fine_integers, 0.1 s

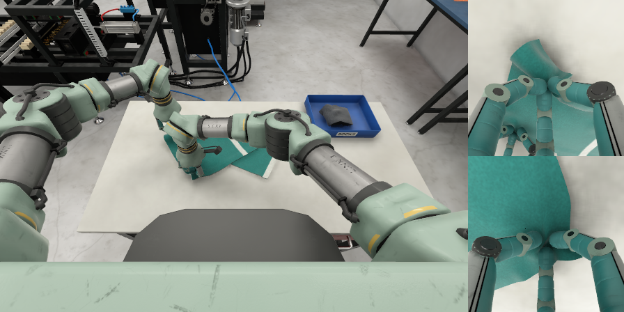R 452 141 854, 1 0 -100, -91 41 -1, 10, tips 0 -14 144, 11 7 144, -11 6 144. L 598 231 905, 0 0 -100, 100 -8 0, 1, tips 0 11 144, 6 -4 143, -4 -5 142. Base. Head 0 57. Camera 96 2 1506, 54 0 -84, 0 -100 0
45175,14133,85408,-17013,26339,-133,1032,0,-1385,14409,1127,691,14385,-1066,634,14372,59781,23053,90458,-23070,-21280,59,53,0,1101,14405,603,-415,14293,-436,-478,14239,0,0,0,2,10000

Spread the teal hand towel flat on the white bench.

45196,14136,84950,-17027,26374,-100,3373,0,-2585,14709,2227,1291,14685,-2166,1234,14672,59818,23053,90443,-23059,-21274,51,1652,0,-910,13144,-1644,970,12353,1700,1004,12325,2,22,2,-1,9996
